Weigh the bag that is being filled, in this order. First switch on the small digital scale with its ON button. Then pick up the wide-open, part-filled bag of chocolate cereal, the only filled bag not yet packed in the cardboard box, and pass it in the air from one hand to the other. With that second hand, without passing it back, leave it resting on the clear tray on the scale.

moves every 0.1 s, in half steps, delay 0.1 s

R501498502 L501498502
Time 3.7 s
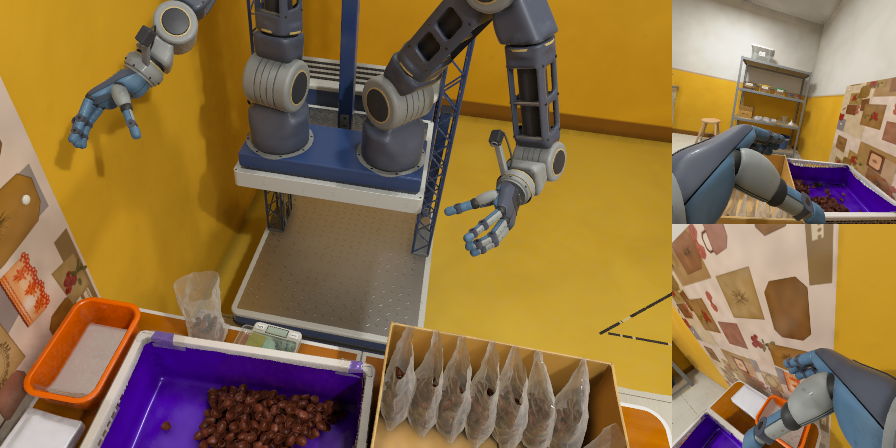C543 R410627428507554416401513500081t513490603i518589604m503590605r489590602e471562528 L553654409410537477487527595080t513510603i518411604m503411605r489410602e564575469

Lt506497501i500497499m500499500
Lt531478501i501492497m500492499r500497499
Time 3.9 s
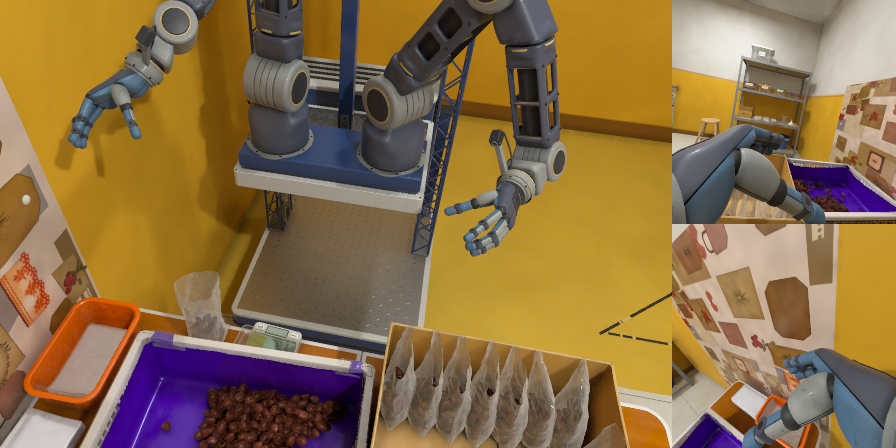C543 R410627427507554416401513500081t513490603i518589604m503590605r489590602e471562528 L553654409410537477487527595080t513510603i518411604m503410605r489410602e564575469

Lt549452489i503479488m500481496r499489496
Lt544430472i504473481m500470487r497477487
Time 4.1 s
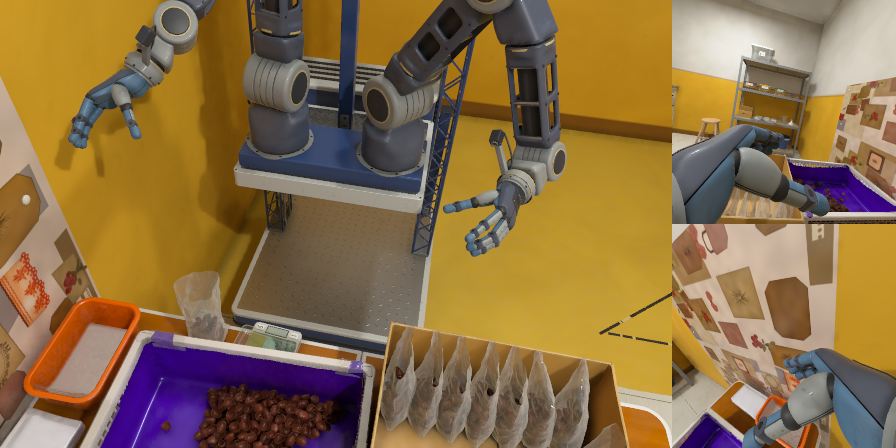C543 R410627427507554416401513500081t513490603i518589604m503590605r489590602e471562528 L553654409410537477487527595080t530501605i518407603m503406605r489409602e564575469

Lt512423460i504476481m500470483r496474483
Lt490444467i502485486m500483489
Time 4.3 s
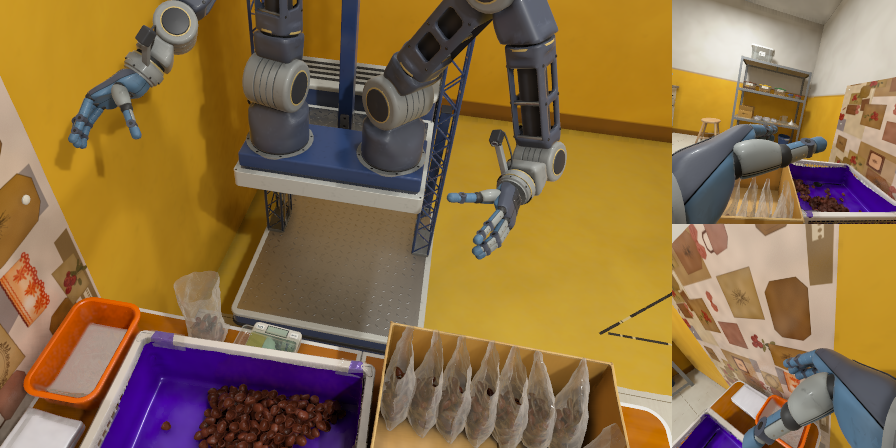C543 R410627427507554416401513500081t513490603i518589604m503590605r489590602e471562528 L553654409410537477487527595058t565458590i521388591m503387598r488394595e564575469

Lt482469481i501497497m500492493r498492493
Lt489490495i499503503r499497497
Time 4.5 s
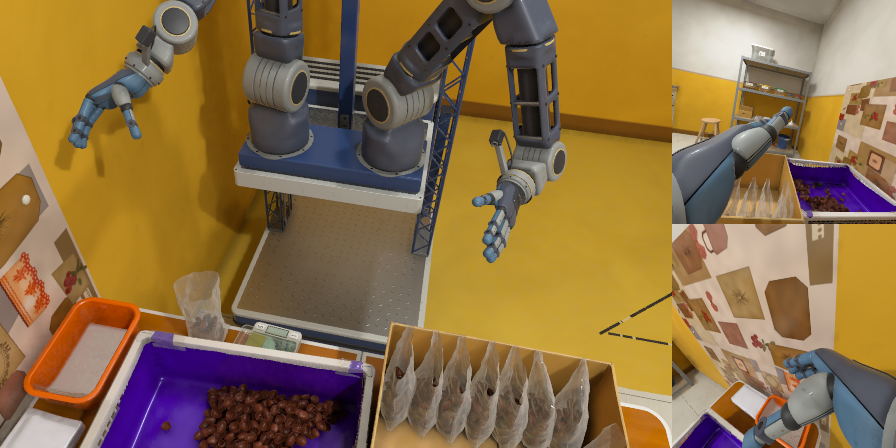C543 R410627427507554416401513500081t513490603i518589604m503590605r489590602e471562528 L553654409410537477487527595030t557421567i522380583m503375590r486382585e564575469

Lt495504504i494523518m500518511r500508507
Lt493517510i492550524m500563513r502543517
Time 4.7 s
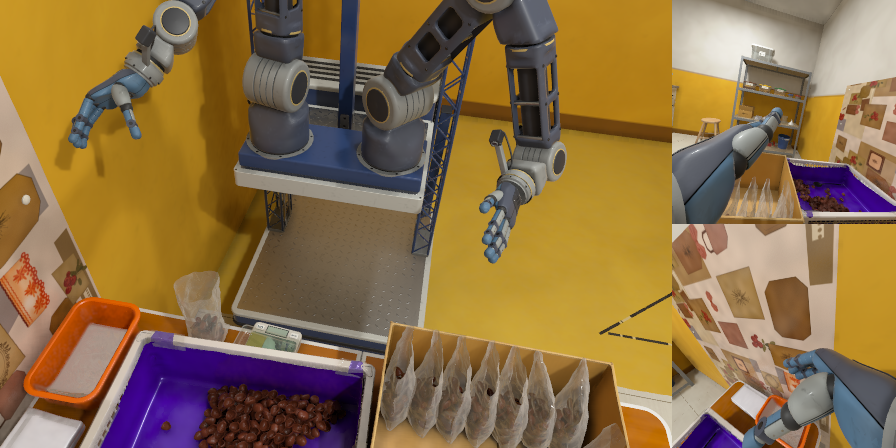C543 R410627427507554416401513500081t513490603i518589604m503590605r489590602e471562528 L553654409410537477487527595024t551416564i522383586m503374589r485381584e564575469

Lt485529510i493568518m501585484r505577499
Lt475537501i497555507m502567465r506575467
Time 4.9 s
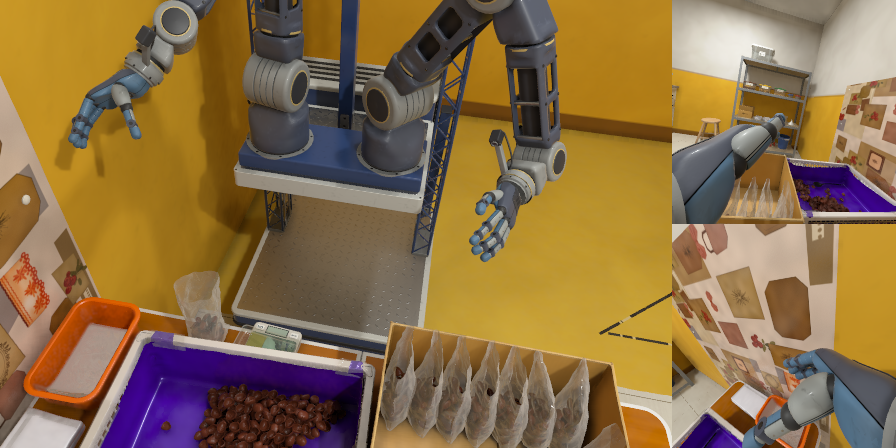C543 R410627427507554416401513500081t513490603i518589604m503590605r489590602e471562528 L553654409410537477487527595000t543429573i514424607m503432602r487421601e564575469

Lt476533496m502532464r505545458
Lt482522494m501507484r502513470
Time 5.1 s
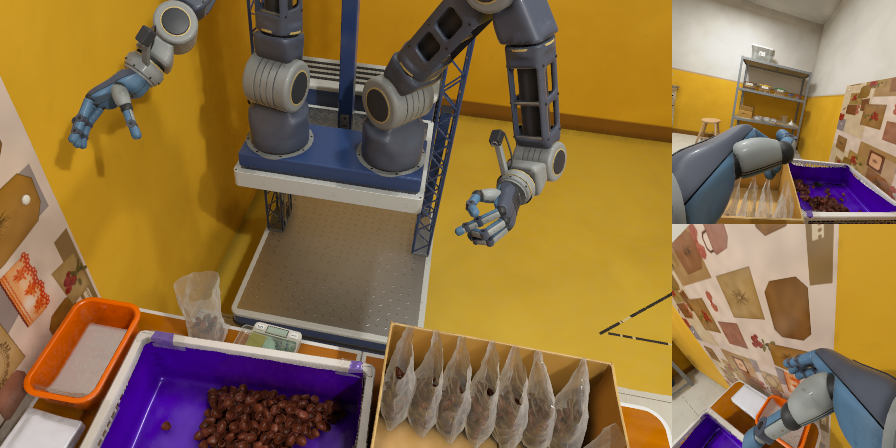C543 R410627427507554416401513500081t513490603i518589604m503590605r489590602e471562528 L553654409410537477487527595000t528451572i514452607m505461571r491465568e564575469

Lm500502494
Lt497503498i500503499m500501495r500500495
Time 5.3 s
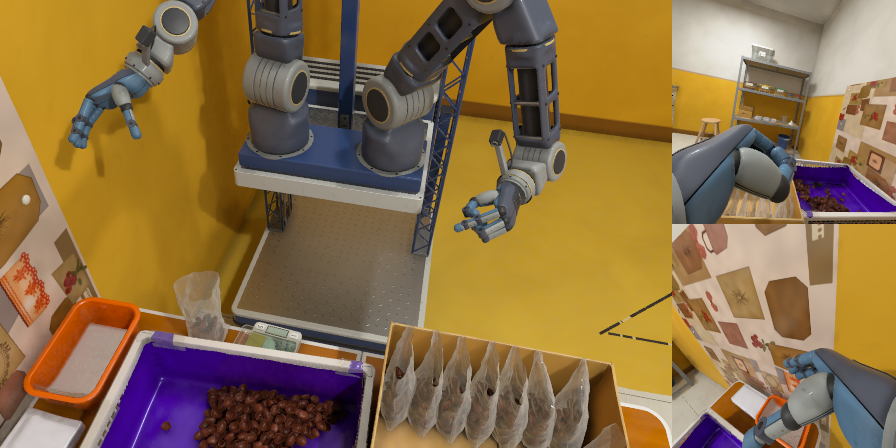C543 R410627427507554416401513500081t513490603i518589604m503590605r489590602e471562528 L553654409410537477487527595000t521460570i514454606m505463567r492466560e564575469

R501502502501500502500 L494502502504500499500t498502499i501505499
R501510502504498505500 L488506502511502496500m500500497
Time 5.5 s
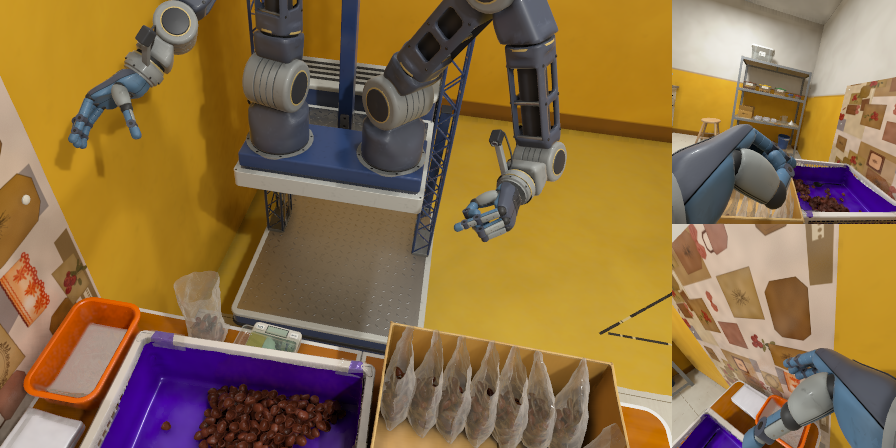C543 R410627427507554416401513500081t513490603i518589604m503590605r489590602e471562528 L553654409410537477487526596000t519462568i514456606m505464564r492466557e564575469

R502520499507494508500 L478514504521502493500r500500499
R504526499508492512500 L470520504528504490500
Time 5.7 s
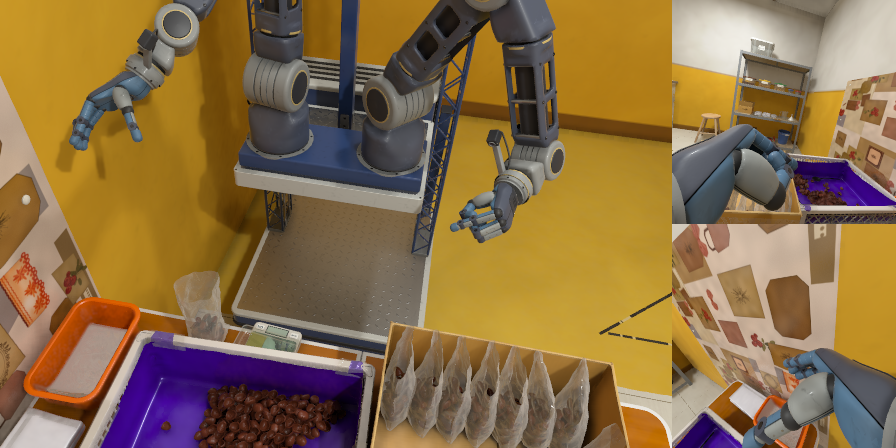C543 R410629427506556417401511500081t513490603i518589604m503590605r489590602e471562528 L551656409411540480488521597000t518463568i515459605m505464563r492466556e563574469

R506530498508492512500 L465524504534504488500
R505532496511494513500 L465524502536504487500
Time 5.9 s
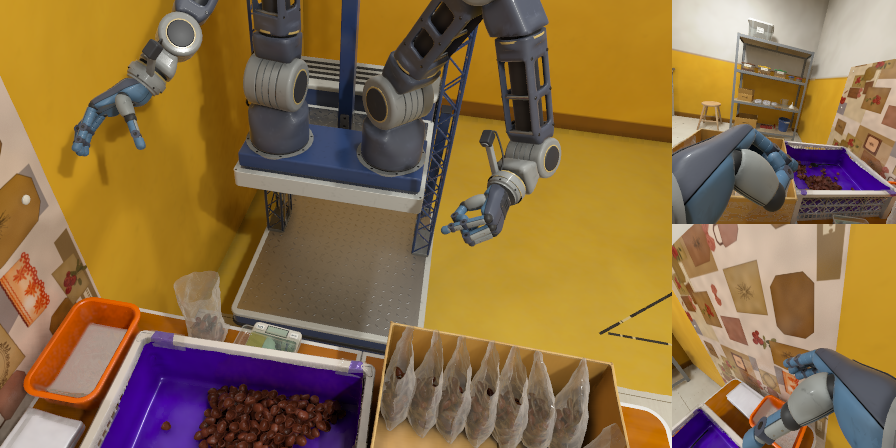C543 R410632427506559419400506497081t513490603i518589604m503590605r489590602e469562527 L547658410412546486490511599000t518463568i515461604m505463562r492466556e560573470

R504532494511492513500 L463524503533502486500
R502532493509490514500 L462526505532502482500
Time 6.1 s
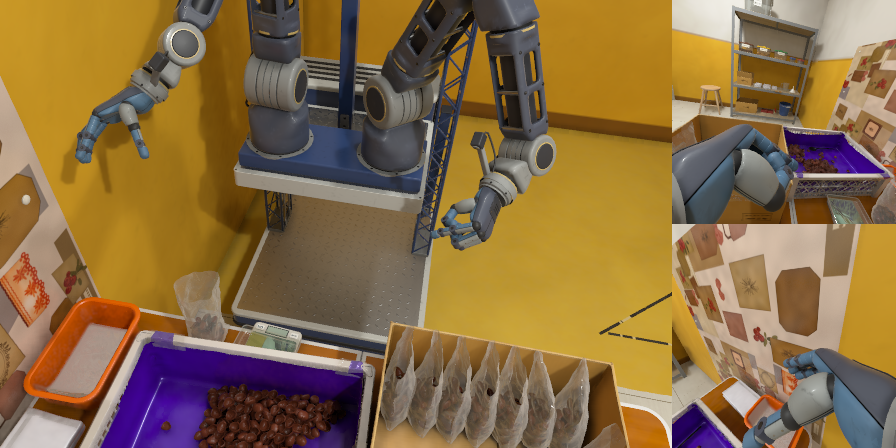C543 R411636426505563422400501494081t513490603i518589604m503590605r489590602e468562524 L544661410414551494491498600000t518463568i515461604m505463562r492466556e556571471

R503532490508490512500 L460526506531500479500
R500532489508490512500 L457528505530500477500
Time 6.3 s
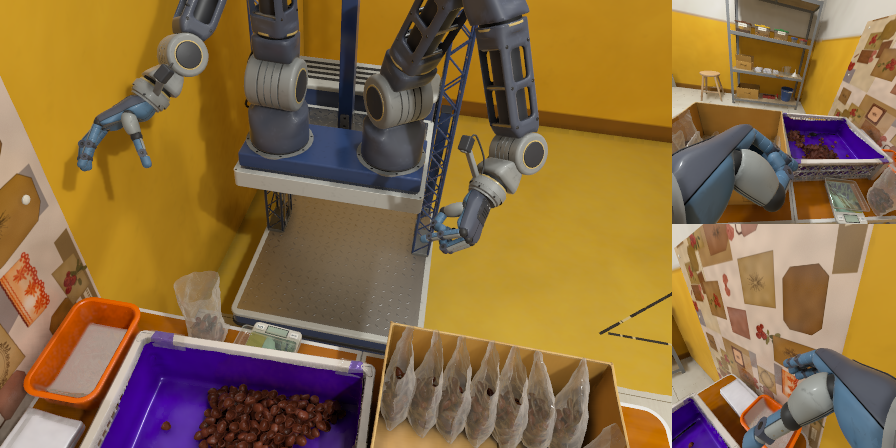C543 R411640425505565425401497490081t513490603i518589604m503590605r489590602e466562521 L539665411418557501491486599000t518463568i515461604m505463562r492466556e552570473

R500532487508488512500 L455528505527500475500
R499536485508488512500 L456528507525498474500
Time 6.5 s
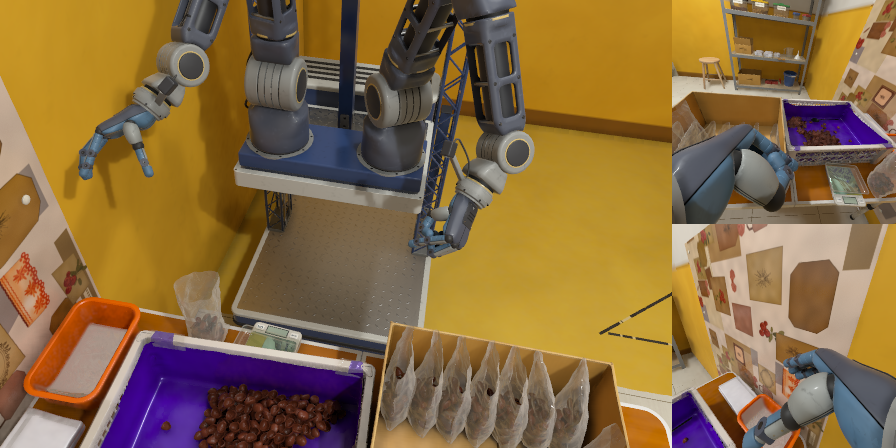C543 R411644424505568427401493486081t513490603i518589604m503590605r489590602e465562517 L535668411423564507490477597000t518463568i515461604m505463562r492466556e548568474

R498536484507488513500 L454530508522498471500
R498536484507486513500 L451532507518498466500
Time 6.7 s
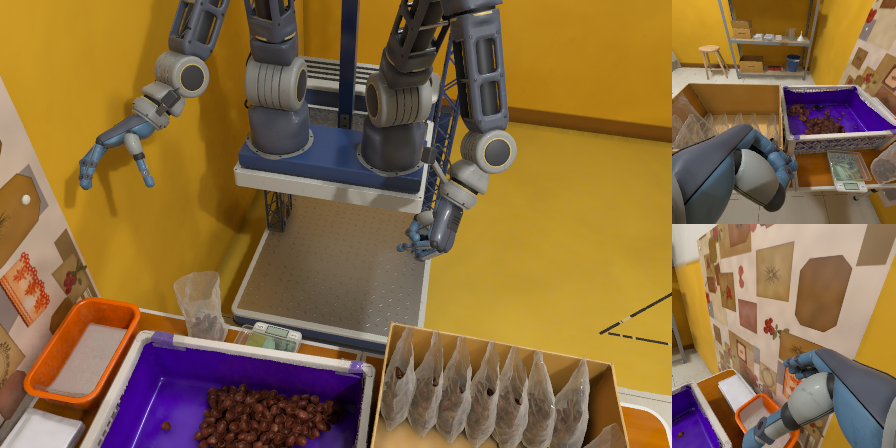C543 R411649422505571430403488480081t513490603i518589604m503590605r489590602e463562509 L529673412432572514485468593000t518463568i515461604m505463562r492466556e543567476

R499538485506486511500 L448534508513496466500
R499540485505486509500 L446536509511496466500
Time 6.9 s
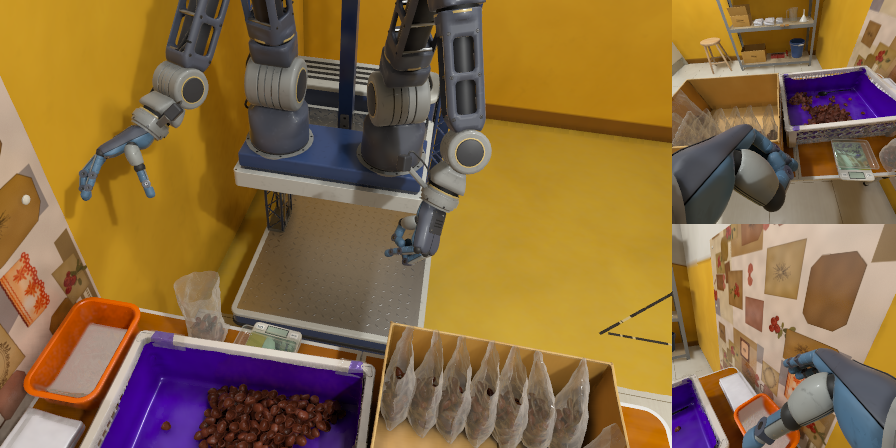C543 R411653420506573432405484475081t513490603i518589604m503590605r489590602e461563504 L524677413441579517480465591000t518463568i515461604m505463562r492466556e539567477

R502542487506484506500 L443538507506496464500
R503542490506482504500 L439540509499498462500
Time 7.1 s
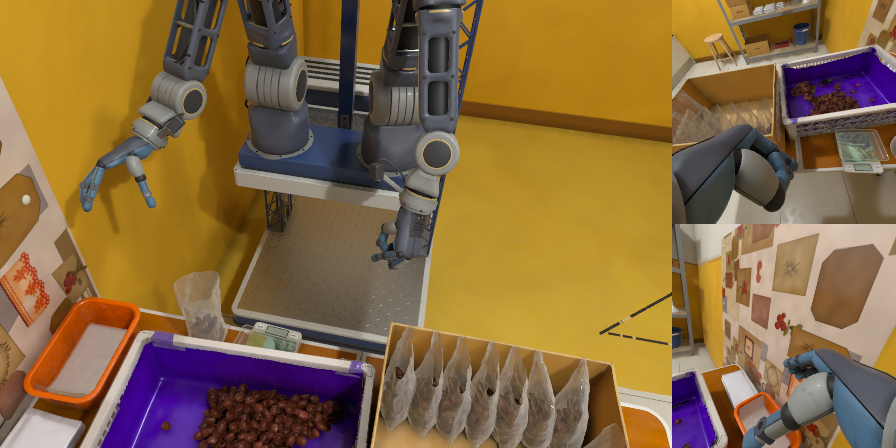C543 R411657419507574434406483470081t513490603i518589604m503590605r489590602e460564501 L519680414449584519475465590000t518463568i515461604m505463562r492466556e537567476

R504538494504486505500 L447538512495498468500e486508478
R503528497503490503500 L460530508492500477500e513510472
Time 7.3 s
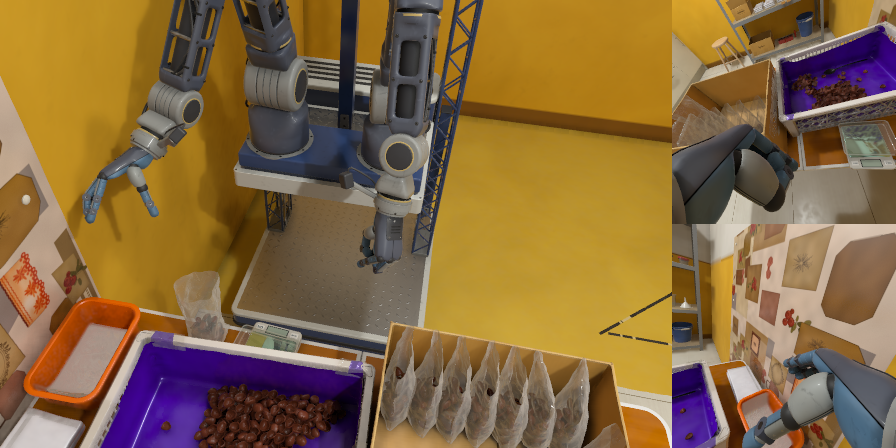C543 R411661418510576436408482464081t513490603i518589604m503590605r489590602e458565496 L513685415461590518470469590000t518463568i515461604m505463562r492466556e532567475

R503522497503490501500 L469520503490500484500e515512469
R502520499500490500500 L469520503491500486500e496512470
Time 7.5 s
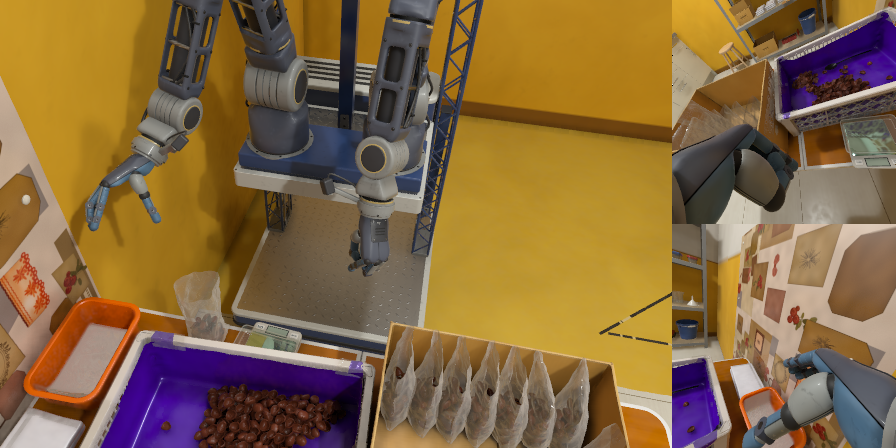C543 R412664417512577437410481461081t513490603i518589604m503590605r489590602e457567493 L510688415468593515468474591000t518463568i515461604m505463562r492466556e534568472

R504524499502490499500 L462528505490500483500
R506534500502486499500 L446540504482502479500
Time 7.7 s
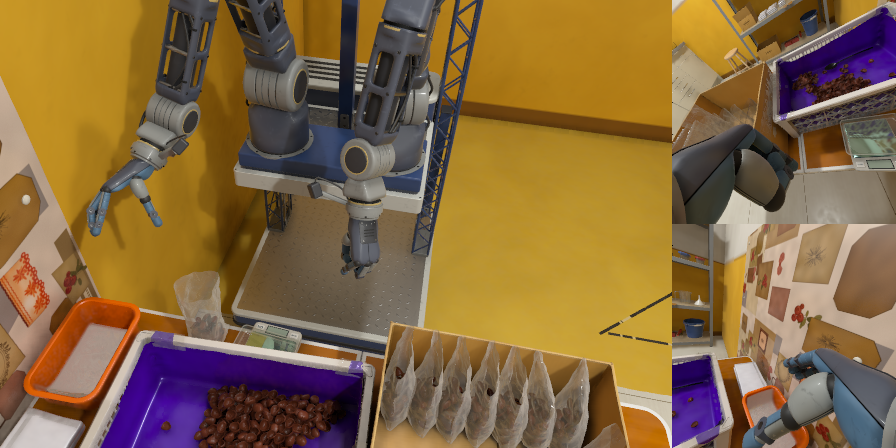C543 R412668417515577438412482456081t513490603i518589604m503590605r489590602e454568489 L505692415475596511466481592000t518463568i515461604m505463562r492466556e532571467

R509540501503482497500 L433548503474504480500
R511542507503482497500 L428554500467508486500
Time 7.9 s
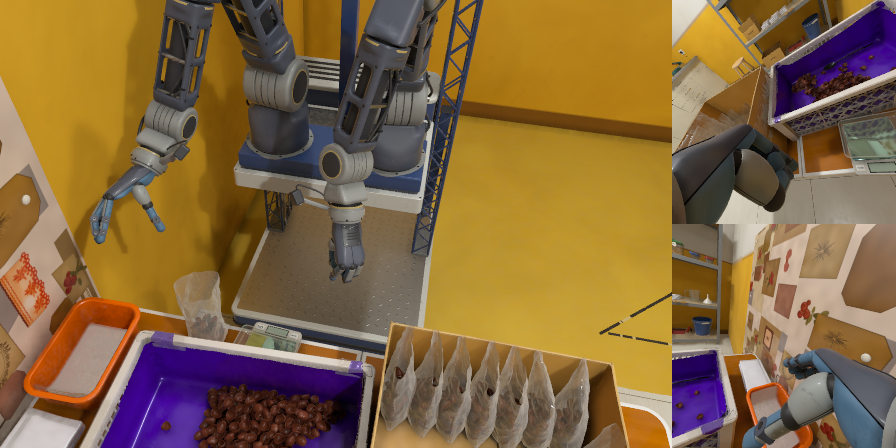C543 R413671417518578440414482452081t513490603i518589604m503590605r489590602e453569487 L500696415481598505466489594000t518463568i515461604m505463562r492466556e530572463

R512540509502482495500 L429554502466508493500
R512538511502484493500 L432554505464508500500
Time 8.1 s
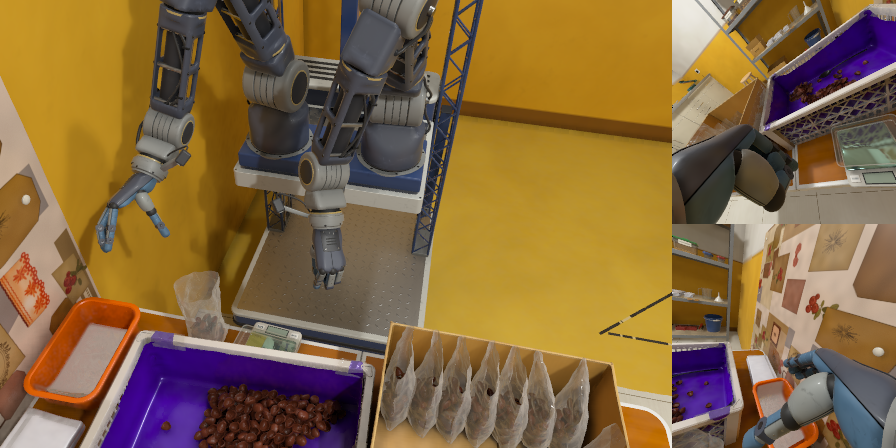C543 R414676417523578442417484446081t513490603i518589604m503590605r489590602e449571484 L493702415485599493469502595000t518463568i515461604m505463562r492466556e524579454

R513534512501484491500 L436550510464510506500
R515534514500484489500 L442546516467512514500
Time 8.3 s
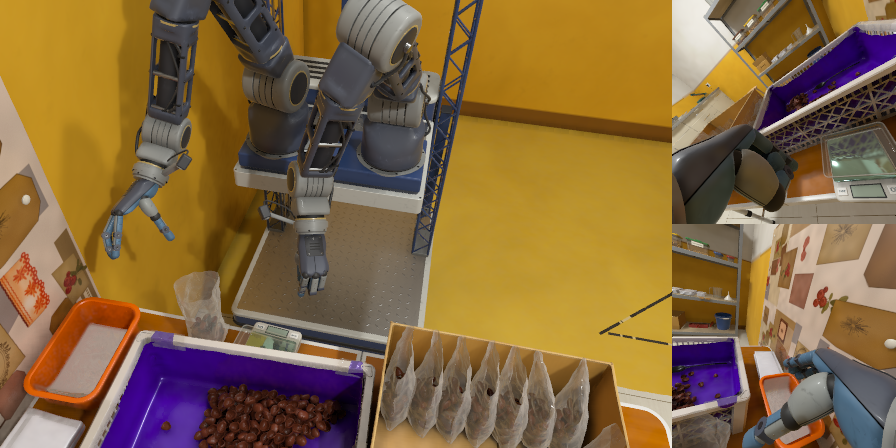C543 R416681419531577445421488440081t513490603i518589604m503590605r489590602e444574480 L483709415483596478473517595000t518463568i515461604m505463562r492466556e512593441

R514532514502484489500 L449542518471512521500
R511530513502484489500 L458538519475510526500
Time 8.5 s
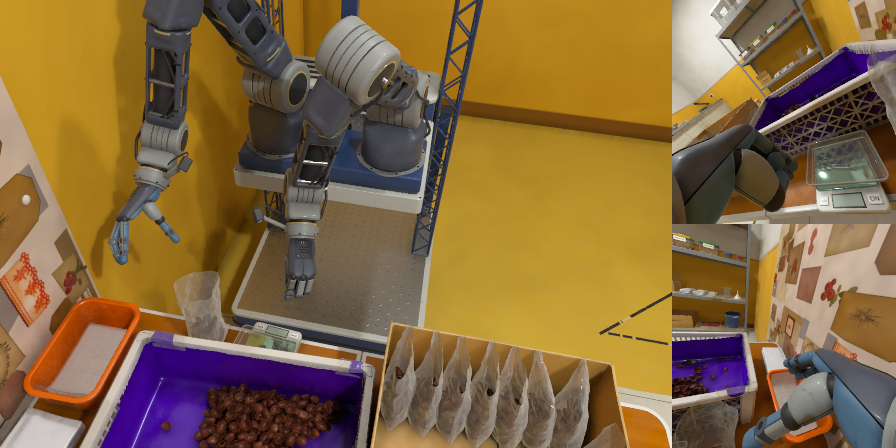C543 R418684420536576446424491436081t513490603i518589604m503590605r489590602e442575479 L479712416477593471475523594000t518463568i515461604m505463562r492466556e508598438

R510528511500486489500 L463532522478510529500
R512530511500486487500 L466530523482510532500
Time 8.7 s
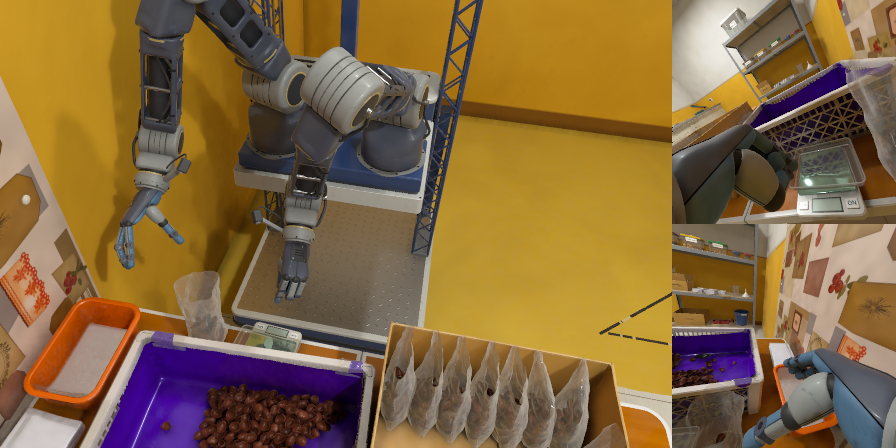C543 R419687421542575449427494432081t513490603i518589604m503590605r489590602e438578478 L474716418467588465476529593000t518463568i515461604m505463562r492466556e503607433

R510526509500486489500 L471526519485508529500
R507520508501490491500 L478520514489506523500e486566479
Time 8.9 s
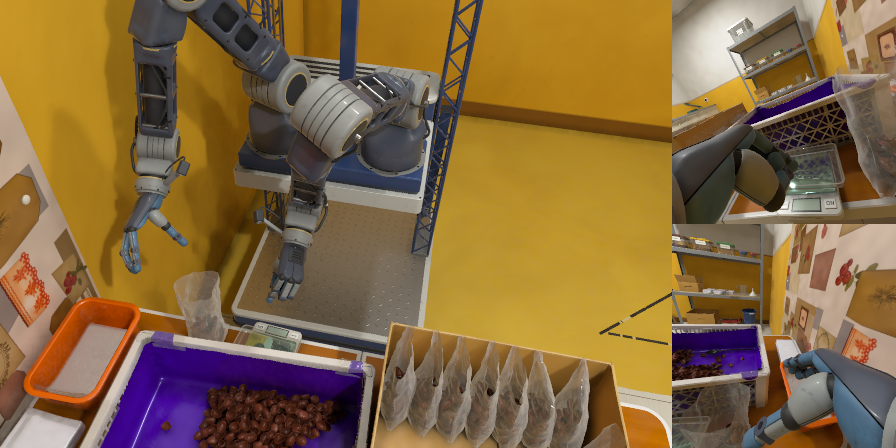C543 R420690422548573451431498428081t513490603i518589604m503590605r489590602e435580476 L470719420456581461476532592000t518463568i515461604m505463562r492466556e499617430

R506510506500494494500 L484512510493504515500
R503504503 L494504506496502508500
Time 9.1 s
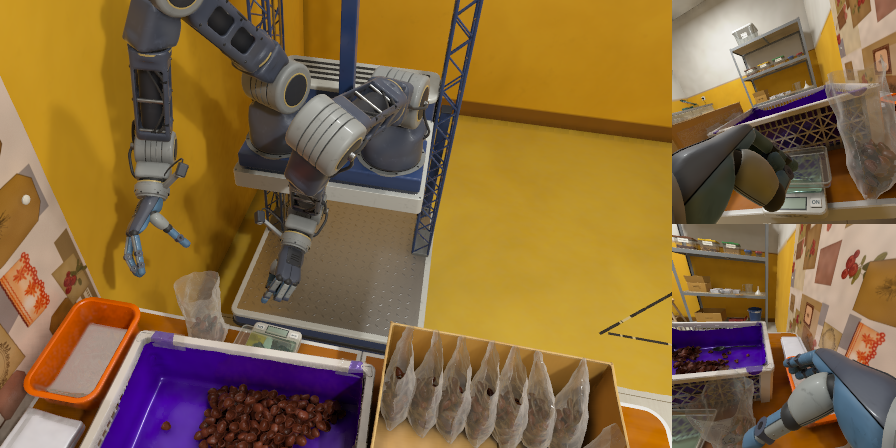C543 R421692423551572453433500426081t513490603i518589604m503590605r489590602e432582475 L467721422449576459475533591000t518463568i515461604m505463562r492466556e497624428

R501500502500498500500 L499500503
hold
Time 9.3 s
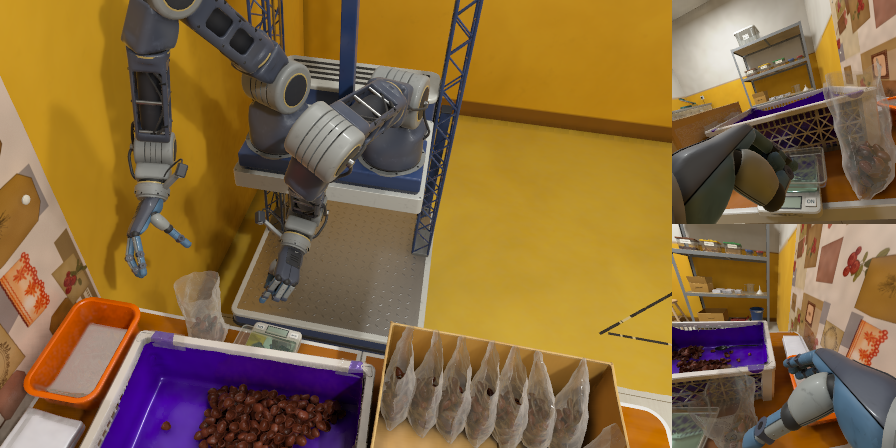C543 R421693423552572454433500425081t513490603i518589604m503590605r489590602e431583474 L467721422448574458475533591000t518463568i515461604m505463562r492466556e497627427

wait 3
R501496502 L503496501
hold
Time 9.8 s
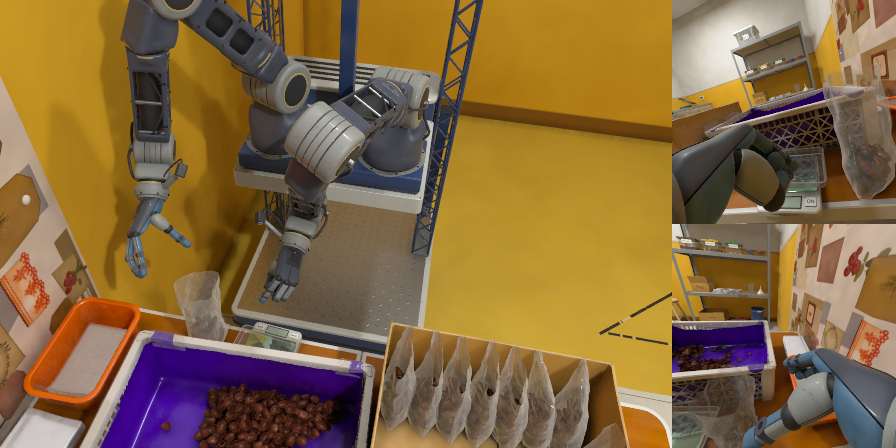C543 R421693423552572454434500425081t513490603i518589604m503590605r489590602e431583475 L467722422448574459475533591000t518463568i515461604m505463562r492466556e497627427

R501496502
L501498502
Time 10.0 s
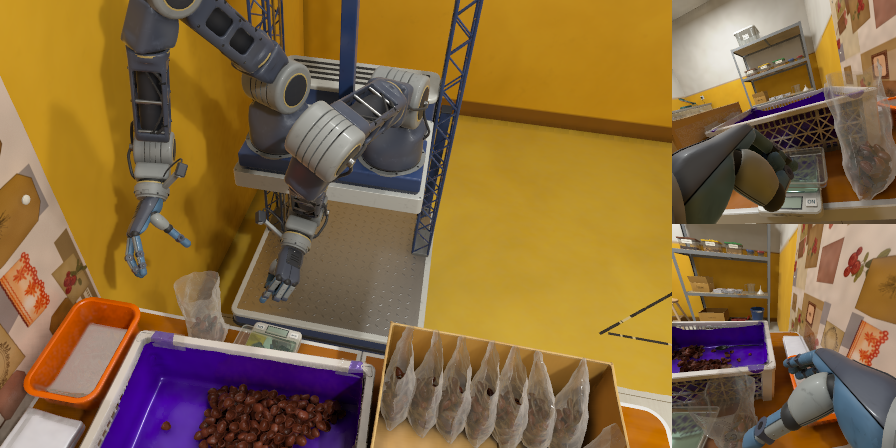C543 R421692423552572454434500425081t513490603i518589604m503590605r489590602e431583475 L467721422448574459475533591000t518463568i515461604m505463562r492466556e497627427

hold
L501500502
L497520497
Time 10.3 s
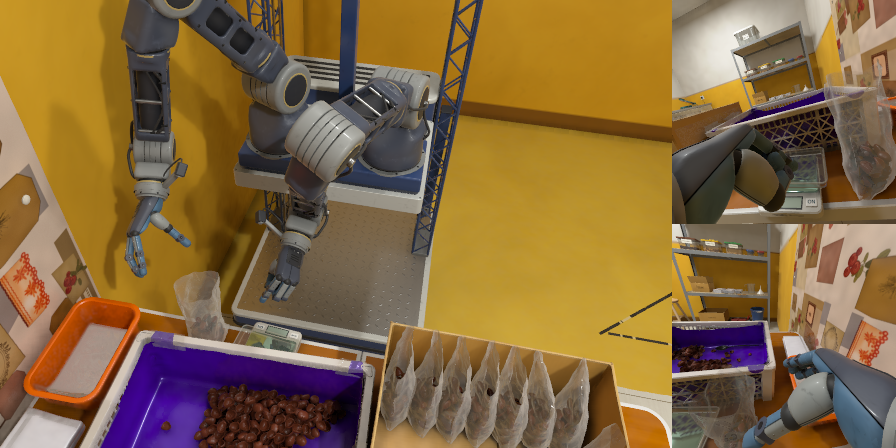C543 R421692423552572454434500425081t513490603i518589604m503590605r489590602e431583475 L467721422448574458475533591000t518463568i515461604m505463562r492466556e497627427

L494544494
L493558492
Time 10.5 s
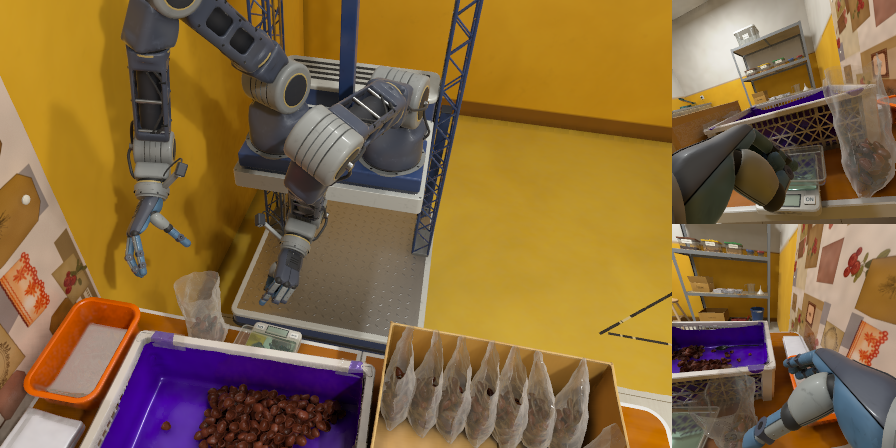C543 R421692423552572454434500425081t513490603i518589604m503590605r489590602e431583475 L466726421448574458475533591000t518463568i515461604m505463562r492466556e496631427

L493560492
L494548494
